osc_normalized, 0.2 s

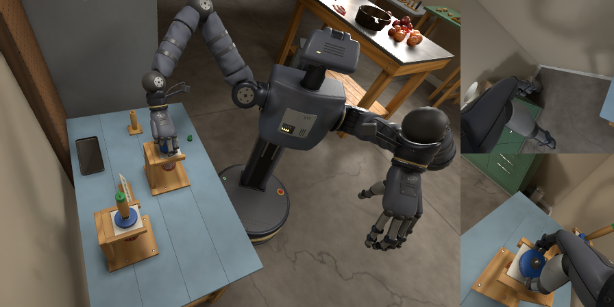R 323 -451 198, 0 0 -100, 82 58 0, 53, tips 16 11 124, 25 79 126, 6 79 125, -10 43 56, -22 42 51. L 593 85 451, 0 0 -100, -100 0 0, 96, tips 15 12 123, 21 -106 124, 4 -106 125, -13 -107 122, -28 -104 102. Base. Camera 904 -267 915, -65 4 -76, -16 97 19

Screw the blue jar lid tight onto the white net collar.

[-0.001, -0.004, -0.003, -0.001, -0.004, -0.459, 0.20, 0.000, 0.000, 0.000, 0.000, 0.000, 0.000, 0.000, 0.000, 0.000, 0.000, 0.000, 0.000, 0.000, 0.000, 0.000, 0.000, 0.000, 0.000, 0.000, 0.000, 0.000, -1.00, 0.000, 0.000, 0.000, 0.000, 0.000, 0.000, 0.000, 0.000, 0.000, 0.000, 0.000, 0.000, 0.000, 0.000, 0.000, 0.000, 0.000, 0.000]
